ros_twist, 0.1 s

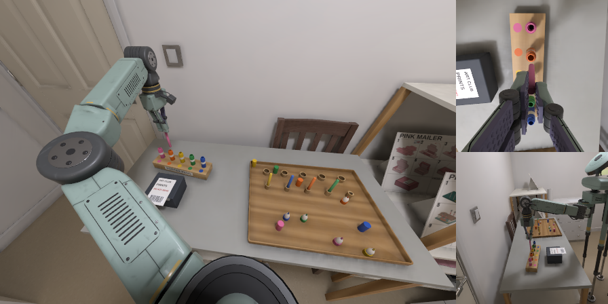R 741 346 232, 0 -1 -100, 99 -16 0, 7. Base. Camera 239 11 581, 73 10 -67, 13 -99 0

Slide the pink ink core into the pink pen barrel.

twist: {linear: {x: 0.020, y: 0.171, z: -0.032}, angular: {x: 0.00, y: 0.00, z: 0.00}}
gripper: {position: 0.005}
cmd_vel: {linear: {x: 0.000, y: 0.000}, angular: {z: 0.00}}
